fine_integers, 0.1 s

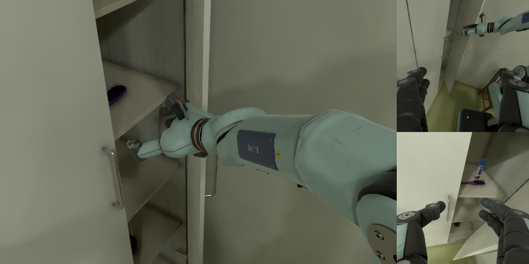R 557 -433 1195, 82 -35 -46, -31 -94 16, 77, tips 0 -50 177, 15 49 178, -15 49 178. L 532 35 1207, -5 -93 -37, -93 -9 36, 152, tips 0 92 177, 15 -91 178, -15 -91 178. Camera 201 116 1690, 33 -72 -61, -91 -42 1
55698,-43299,119474,24380,-2712,14342,7710,0,-5050,17653,1517,4924,17810,-1517,4897,17842,53225,3517,120707,16523,-11664,7280,15230,0,9205,17655,1517,-9065,17799,-1517,-9065,17799

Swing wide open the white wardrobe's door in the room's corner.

59176,-45292,121231,22869,-3731,14407,7794,0,-5069,17653,1517,4876,17820,-1517,4872,17845,53233,3555,120707,16509,-11668,7265,15230,0,9206,17655,1517,-9065,17799,-1517,-9065,17799
